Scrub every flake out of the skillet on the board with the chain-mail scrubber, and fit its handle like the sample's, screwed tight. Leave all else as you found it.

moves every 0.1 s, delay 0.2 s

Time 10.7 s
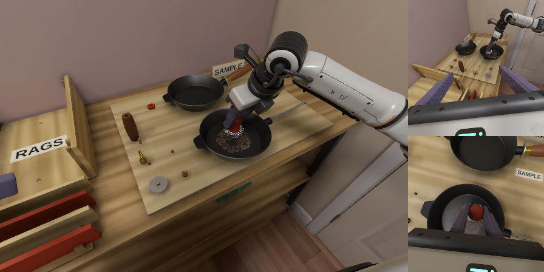C546 R519600359478591534584500554036e597563305 L434550289555545570580495441128e378577198 E484546

R496505465
R514505467
R529505480
R535506495
R531506514
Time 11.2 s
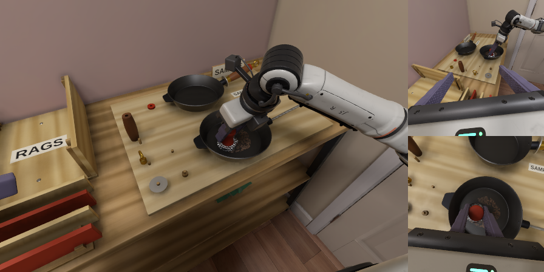C546 R520600345477591535584500554036e603563301 L434550289555545570580495440128e378577198 E484546

R521506527
R504505533
R487505532
R473505520
R466505503
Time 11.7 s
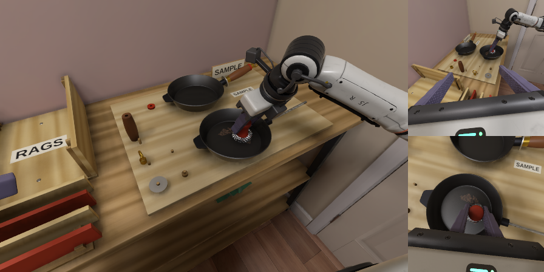C546 R526600358478591534584500554036e603562301 L434550289555545570580495441128e378577198 E484546

R469505485
R479505472
R497505465
R514505467
R528505480
